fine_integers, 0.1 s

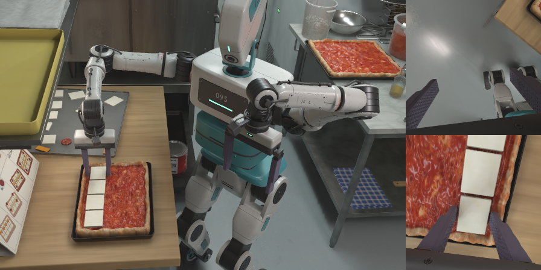R 483 -256 45, 0 0 -100, 72 -69 0, 59. L 406 287 303, 0 0 -100, 0 -100 0, 128. Base. Camera 1241 739 1114, -65 -48 -59, -63 77 7
48293,-25575,4502,-28909,-12273,0,5925,40646,28681,30330,-31410,-18,-19,12800,0,0,0

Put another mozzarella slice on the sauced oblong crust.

47781,-26073,6292,-28925,-12275,69,5925,40643,28679,30336,-31410,-17,-20,12800,-4,-1,0
